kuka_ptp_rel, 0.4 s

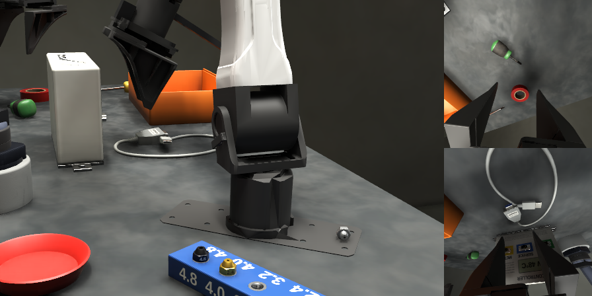R joints 42 13 101 64 64 -86, 283 -51 73, -27 35 -89, -78 -62 -1, 55. L joints 1 23 78 78 90 1, 396 295 119, 3 0 -100, 0 100 0, 75. Camera -448 -447 234, 90 34 -28, 36 -93 2

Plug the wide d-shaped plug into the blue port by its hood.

R: PTP_REL {A1 2.03, A2 1.77, A3 3.34, A4 -4.80, A5 -1.48, A6 -6.63}
